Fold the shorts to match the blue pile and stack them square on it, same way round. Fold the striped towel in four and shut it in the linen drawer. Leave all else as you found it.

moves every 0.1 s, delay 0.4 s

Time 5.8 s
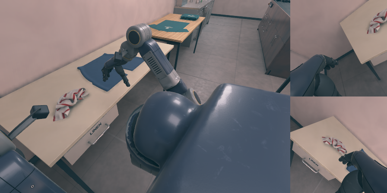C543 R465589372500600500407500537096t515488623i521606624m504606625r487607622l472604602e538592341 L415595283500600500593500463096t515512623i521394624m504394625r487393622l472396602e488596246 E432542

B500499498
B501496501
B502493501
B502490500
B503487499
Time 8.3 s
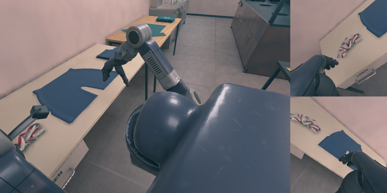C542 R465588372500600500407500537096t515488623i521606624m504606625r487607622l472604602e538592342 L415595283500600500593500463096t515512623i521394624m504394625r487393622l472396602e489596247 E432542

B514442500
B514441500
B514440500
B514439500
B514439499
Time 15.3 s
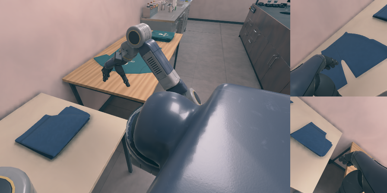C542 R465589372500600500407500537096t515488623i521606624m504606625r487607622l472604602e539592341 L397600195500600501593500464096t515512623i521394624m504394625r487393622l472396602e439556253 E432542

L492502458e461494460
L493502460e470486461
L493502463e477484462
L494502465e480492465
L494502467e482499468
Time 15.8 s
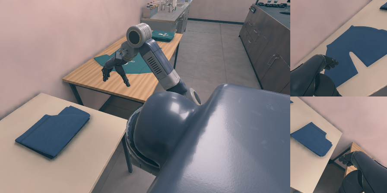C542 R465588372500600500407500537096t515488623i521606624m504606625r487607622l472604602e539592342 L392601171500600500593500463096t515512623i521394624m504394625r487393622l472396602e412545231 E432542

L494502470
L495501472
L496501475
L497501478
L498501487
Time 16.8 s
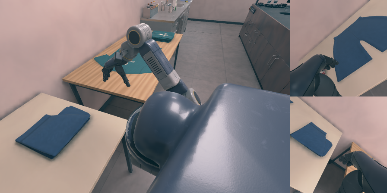C542 R465589372500600500407500537096t515488623i521606624m504606625r487607622l472604602e539592342 L387603145500600500593500463096t515512623i521394624m504394625r487393622l472396602e397543204 E432542

E540504
E572507
E604511
E629514
E646515
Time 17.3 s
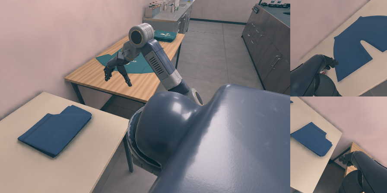C543 R474588374500600500410500543096t515488623i521606624m504606625r487607622l472604602e545592339 L382603151500600500591500459096t515512623i521394624m504394625r487393622l472396602e396543209 E435542

E652516
E648515
L500499499 E634514
E610512
E578508
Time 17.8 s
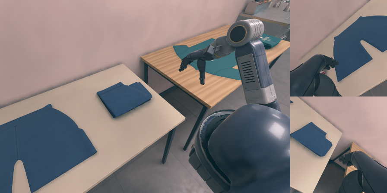C547 R571587357500600500457500590096t515488623i521606624m504606625r487607622l472604602e605590286 L359602242500600500545500411096t515512623i521394624m504394625r487393622l472396602e407541278 E474546

hold
hold
hold
hold
hold
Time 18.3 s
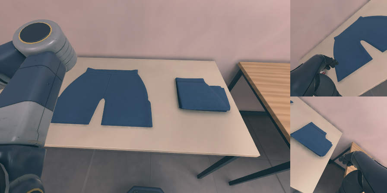C550 R628586300500600500511500599096t515488623i521606624m504606625r487607622l472604602e618589221 L388600315500600500490500400096t515512623i521394624m504394625r487393622l472396602e447540320 E507550

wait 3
B502504498
B504512496
B506520493
B508527491
B511533489
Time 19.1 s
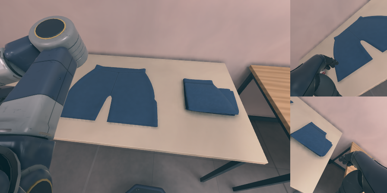C550 R629586297500600500513500599096t515488623i521606624m504606625r487607622l472604602e618589218 L389600317500600500488500401096t515512623i521394624m504394625r487393622l472396602e449540321 E508550

B514540486
B516545484
B517550482
B518554481
B520559479
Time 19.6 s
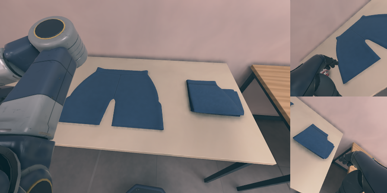C550 R629586297500600500513500599096t515488623i521606624m504606625r487607622l472604602e618589219 L389600317500600500488500401096t515512623i521394624m504394625r487393622l472396602e449540322 E508550

B521562478
B522564478
B522566477
B523567477
B523566477
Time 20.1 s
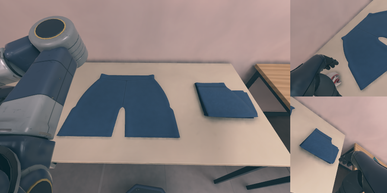C550 R629586297500600500513500599096t515488623i521606624m504606625r487607622l472604602e618589219 L389600317500600500488500401096t515512623i521394624m504394625r487393622l472396602e449540322 E508550

B523565477
L500500499 B522564477
B521562478
B520558480
B518554481
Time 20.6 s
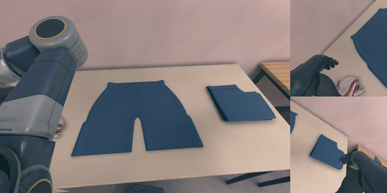C550 R630586297500600500513500599096t515488623i521606624m504606625r487607622l472604602e619589218 L390600317500600500488500401096t515512623i521394624m504394625r487393622l472396602e450540321 E508550

B517550482
B515545484
B513539487
B511532489
B509526491
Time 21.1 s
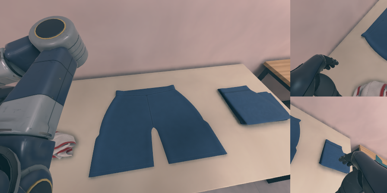C550 R630585297500600500513500599096t515488623i521606624m504606625r487607622l472604602e619589218 L390600317500600500488500401096t515512623i521394624m504394625r487393622l472396602e450540321 E508550

B506519493
B503512496
hold
hold
hold
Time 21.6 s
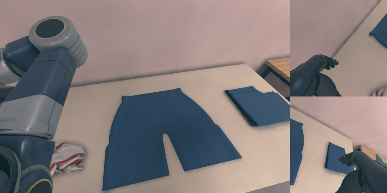C550 R630585296500600500513500599096t515488623i521606624m504606625r487607622l472604602e619589217 L390601317501600500488500401096t515512623i521394624m504394625r487393622l472396602e450540321 E508550

hold
hold
hold
hold
hold
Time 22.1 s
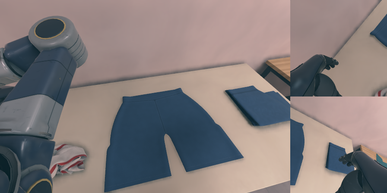C550 R629586297500600500513500599096t515488623i521606624m504606625r487607622l472604602e618589218 L389600317500600500488500401096t515512623i521394624m504394625r487393622l472396602e449540321 E508550

hold
hold
L498499500500500501500
L495499502500501503500
L492497504500502505500e503509502
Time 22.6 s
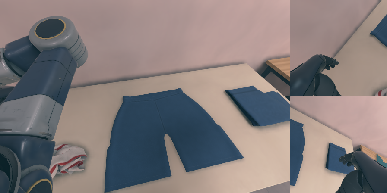C550 R630586297500600500513500599096t515488623i521606624m504606625r487607622l472604602e618589218 L390600317500600500488500401096t515512623i521394624m504394625r487393622l472396602e449540321 E508550

L488495507499504508500e503515503
L485492512499506511500e506519504
L484490516499507514500e509524504
L485488521499509516500e510527503
L487486527499512518500e511531502
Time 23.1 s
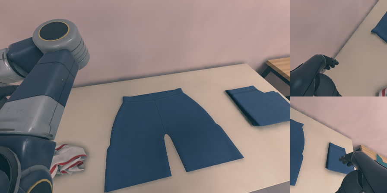C550 R630586297500600500513500599096t515488623i521606624m504606625r487607622l472604602e618589218 L386599319492600499485498401096t515512623i521394624m504394625r487393622l472396602e450543322 E508550

Re500501501 L491485533498515520500e512535500
L498485540498518521500e512539498
L507486547497522522500e513543495
L519490553496525522500e514545492
L533498557495528521500e513547488
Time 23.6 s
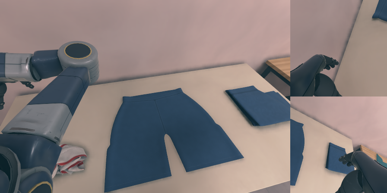C550 R630586297500600500514500599096t515488623i521606624m504606625r487607622l472604602e618589218 L378592333462592501467487406096t515512623i521394624m504394625r487393622l472396602e456559323 E508550

L548507559494532520500e512548484
L562519557492535518500e511548480
L575534551490537516500e508548476
L583544541490536513500e504545474
L581547530491532507500e497537477
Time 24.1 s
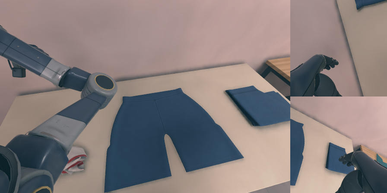C550 R630586297500600500513500599096t515488623i521606624m504606625r487607622l472604602e618589218 L391588364433571521437460434096t515512623i521394624m504394625r487393622l472396602e462584318 E508550

L571540522494524499500e488526485
L554527517498514490500e479515494
L539516513499505484500e473507500
L529511509498500482500e470503502
L525512503495498482500e470501502
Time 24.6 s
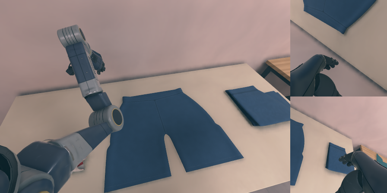C550 R629586297500600500513500599096t515488623i521606624m504606625r487607622l472604602e618589218 L434609386442565549422439487096t515512623i521394624m504394625r487393622l472396602e462605306 E508550

L522514498493497482500e472501501
L518515494491496483500e473500500
L514515491489495484500e474500499
L511515489488494484500e476499499
L509515488488494486500e478499498
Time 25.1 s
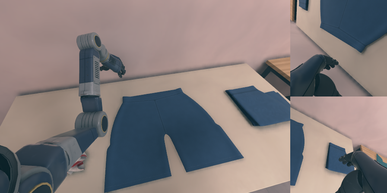C550 R629586297500600500513500599096t515488623i521606624m504606625r487607622l472604602e618589218 L454620390465583544407465493096t515512623i521394624m504394625r487393622l472396602e448607306 E508550

L507514487488494488500e480499497
L505513486488494489500e483500497
L504512487488494490500e485499497
L502509489490495492500e488499498
L501507491492496494500e491499498
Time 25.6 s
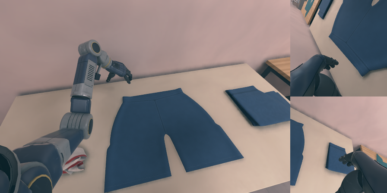C550 R630586297500600500513500599096t515488623i521606624m504606625r487607622l472604602e618589218 L462629383486597521401488489096t515512623i521394624m504394625r487393622l472396602e435608304 E508550

L501505492493496495500e493499499
L500503495495497497500e495499499
L500501497e498499500
hold
L499500499500500499500
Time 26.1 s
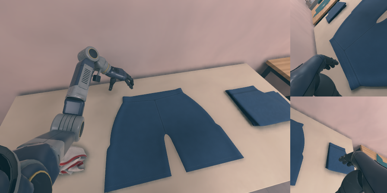C550 R629586297500600500513500599096t515488623i521606624m504606625r487607622l472604602e618589218 L464635377499600502402499480096t515512623i521394624m504394625r487393622l472396602e429608303 E508550

hold
hold
L499499499
hold
L498498498
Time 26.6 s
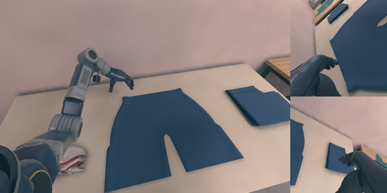C550 R629586297500600500513500599096t515488623i521606624m504606625r487607622l472604602e618589218 L464635376500600500402500479096t515512623i521394624m504394625r487393622l472396602e429608303 E508550

hold
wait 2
R483509499500495500500t500505501i500495501m500494500r500494500l500496502 L499500499t500495501i500505501m500506500r500506500l500504502
R468518500500489500500t500512501i500488501m500488500r500488500l500491505 L499501499t500489501i500512501m500512500r500512500l500509505
R462522500500487500500t500512501i500487501m500488500r500488500e489520498 L499502499t500488501i500513501m500512500r500512500
R461522499500488500500t500513500i500489500m500488500r500488500l501494503 Lt500487500i500511500m500512500r500512500l501506503
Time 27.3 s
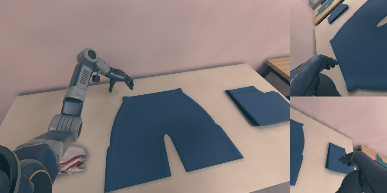C550 R629586297500600500513500599096t515488623i521606624m504606625r487607622l472604602e618589218 L464635376500600500402500479096t515512623i521394624m504394625r487393622l472396602e428608302 E508550

R462521499500488500500t500512500i500489500m500488500r500488500l501491503 L500501500t500488500i500511500m500512500r500512500l501509503
R463521500500487500500t500504500i500501500m500497500r500494500 L500501500t500499500i500500499m500501500r500506500l501507502
R463522500500487500500t500511500i500494500m500497500r500494500l500492501 L499501499t500488500i500506500m500503500r500506500l500508501
R462522499500488501500t500503500i500497500m500497500r500497500e485518500 L499501499t500497500i500503500m500504500r500503500
R462521499500488501500t500503500i500497500m500495500r500497500l500497500e485517500 L499501499t500497500i500506500m500505500r500503500l500503500
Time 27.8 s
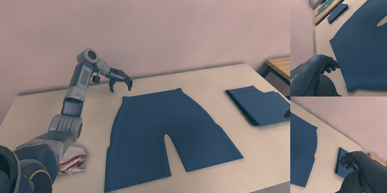C550 R612596297500600500494500600071t515504624i521590626m504591625r488591622l472595607e612600217 L464636376500600500402500479071t515496624i521410626m504410625r488409622l472405607e429608302 E508550

R463521499500488500500t500503500i500499500m500499500e484517502 L500501499t500499500i500502500m500501500l500501500
R463522500500487500500t501519497i500491499m500496499e483518502 L500502500t501482498i500509500m500503500r500501500
R463522500501487500500t500499500i500498500m500498500e483517502 Lt500499500i500501500m500502500
R463521500500488500500t500494500e482517502 L499501500
R463521499500488500500i500503500e481515503 L499501499i500496500
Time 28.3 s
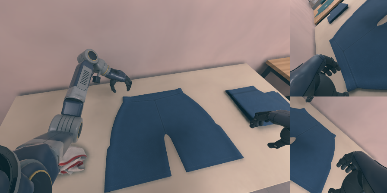C550 R592608297500600500470500596057t515512625i521584626m504583625r488583622l473584609e603611218 L464637376500600500402500480057t515489625i521418625m504416625r488417622l473415609e429608302 E508550

R463521499500487500500e481515502
R463522499500488501500e481514502 L500501499
R463522499500488501500 L500501500
R464521500500488500500 L500501500
R464521500501488500500 L500501499
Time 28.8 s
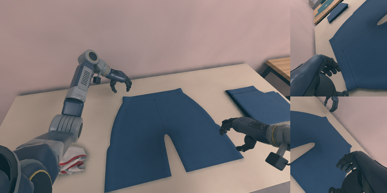C550 R572621297500600500448500586054t515513624i521582625m504582625r488583622l473584609e593620219 L464638376500600500402500479053t515487625i521419625m504418625r488418622l473416609e429608302 E508550

R463521498501487500500 L500501499
R462515493500487500500e498502502 L500503499
R460508489500487500500e514494505 L500504499
R459505487500487500500e514495509 L500504499
R460505487500487501500e503500513 L501504500
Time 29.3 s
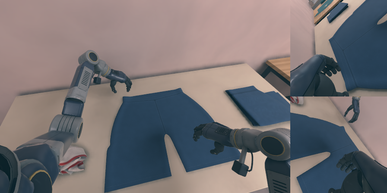C550 R552633297500600500430500571055t515512624i521582625m504582625r488583622l473584609e583625219 L464639376500600500402500479054t515488625i521419625m504418625r488418622l473416609e429608302 E508550

R459505487500487501500e495505515 L501505500
R459505487500487500500e491507517 L500505500
R459505487500487500500e487509518 L500504500
R460505487500486501500e482510518 L500504499
R460505487500486501500e477511516 L500504499
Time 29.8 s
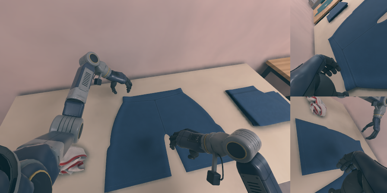C550 R530638292500600500414500551055t515512624i521582625m504582625r488583622l473584609e586625225 L465641377500600500402500480054t515488625i521419625m504418625r488418622l473416609e430609302 E508550

R459505487501487500500e470512513 L500504500
R459505487501487500500e461513507 L501504500
R460505488500487500500e449512497 L501504500
R460505487500487501500e433509483 L500504499
R459506486500487501500e426502474 L500504499
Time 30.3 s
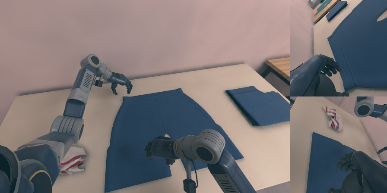C550 R507641285500600500404500528055t515512624i521582625m504582625r488583622l473584609e575630234 L465644377500600500402500480054t515488625i521419625m504418625r488418622l473416609e430609302 E508550

R460506486500487500500e434495477 L500504499
R461504487501487500500e451492487 L501504500
R469507488501490500500 L501507500
R478511489500494501500 L502508501
R482512488500495501500 L502509500
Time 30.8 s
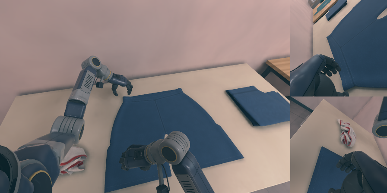C550 R485644278500600499400500503055t515512624i521582625m504581625r488583622l473584609e542633225 L465646378500600500402500479054t515488625i521419625m504418625r488418622l473416609e431609301 E508550

R482512488500496501500 L501508499
R481512488500496500500 L500509499
R481512488500496500500 L501509500
R482512488500495500500 L501509500
R484511489500496501500 L501508500
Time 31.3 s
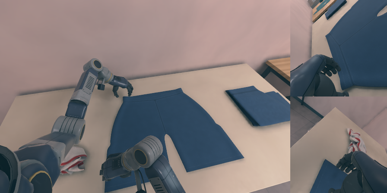C550 R470650272500600500401500487055t515512624i521582625m504581625r488583622l473584609e535631223 L465651378500600500402500480054t515488625i521419625m504418625r488418622l473416609e431610301 E508550

R490507494500498501500 L501505499
R497502497
L501499499
L501499499
hold
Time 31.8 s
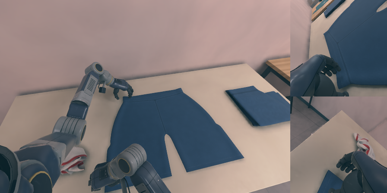C550 R460656266500600500402500480055t515512624i521582625m504581625r488583622l473584609e532630221 L465656379500600500402500479054t515488625i521419625m504418625r488418622l473416609e432610301 E508550

hold
L502499499
R502499499
hold
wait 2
R501502499 L501501499
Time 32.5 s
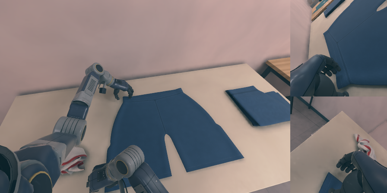C550 R460656266500600500402500480055t515512624i521582625m504581625r488583622l473584609e532630221 L466656379500600500402500480054t515488625i521419625m504418625r488418622l473416609e432610301 E508550

R501504499 L501504499
R501506499 L502506499
R502508499 L502507499
R502508499 L501507499
R501507499 L501507499
R501507499 L501506500
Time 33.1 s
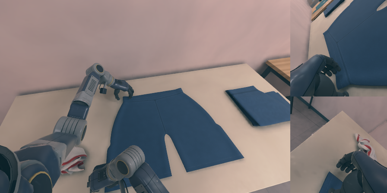C550 R460657266500600500402500480055t515512624i521582625m504581625r488582622l473584609e533631222 L466658379500600500402500479054t515488625i521419625m504418625r488418622l473416609e433610301 E508550

R501506499 L501505500
hold
L501502499500500501500
hold
hold
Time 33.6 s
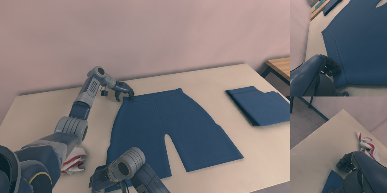C550 R460662266500600500402500480054t515512624i521582625m504581625r488582622l473584609e536631222 L466662379501600500402501480054t515488625i521419625m504419625r488418622l473416609e433610302 E508550

R502501500t500505500i500496500m500496500r500496500l500496500 L501502499t500496500i500504500m500504500r500504500l500505500
R504501500t500506500i500495500m500495500r500495500l500495500 L502502499t500495500i500505500r500505500l500506500
R504501500i500495500m500495500r500495500l500495500e507502504 L503502499t500495500i500505500m500505500r500505500l500506500
R503501500t500504500i500495500m500495500r500495500l500495500 L503502499t500496500i500505500m500504500r500505500l500506500
R503501500t500504500i500495500m500495500r500495500l500495500 L503502499t500496500i500505500m500504501r500505500l500506500
R503501500i500495500m500495500r500495500l500495500 L502502499t500496500i500505500m500504501r500505500l500505500
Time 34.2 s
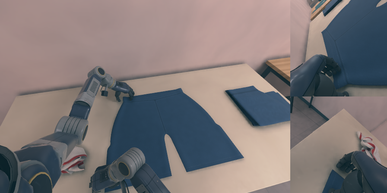C550 R461662267500600500402500480051t515513624i521580625m504579625r488580622l473582609e536631222 L467662379501600500402501480050t515486625i521421625m504420625r488420622l473419609e434610302 E508550

R503501500t500504500i500495500m500495500r500495500l500495500 L502502499t500496500i500505500m500504500r500505500l500505500
R504501500t500504500i500495500m500495500r500495500l500495500 L502503499t500495500i500505500m500505500r500505500l500505500
R504501500i500495500m500495500r500495500l500495500 L502503499t500495500i500505500m500505500r500505500l500505500
R503501500t500503501i500495500m500495500r500495500l500495500 L502502499t499495500i500505500m500505500r500505500l500505500
R503501500t500503501i500495500m500495500r500495500l500495500 L502503499t499494500i500505500m500505500r500505500l500505500
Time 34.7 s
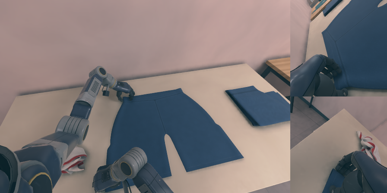C550 R462662267500600500402500479038t515519624i521572625m504571625r488572622l473574609e538632223 L468662380501600500402501480037t515480625i521427625m504427625r488428622l473428609e434610302 E508550

R503501500t500504500i500495500m500495500r500495500l500495500 L502503499t499494500i500505500m500505500r500505500l500505500
R503502500t500505500i500495500m500495500r500495500l500495500 L502503499t500494499i500505500m500505500r500505500l500505500
R503502500t500505500i500495500m500495500r500495500l500495500 L502503499t500494499i500505500m500505500r500505500l500505500
R504502500t500505500i500495500m500494500r500494500l500495500 L502503499t500494500i500505500m500505500r500505500l500505500
R503502500t500505500i500494500m500494500r500494500l500495500 L502503499i500506500m500505500r500505500l500505500
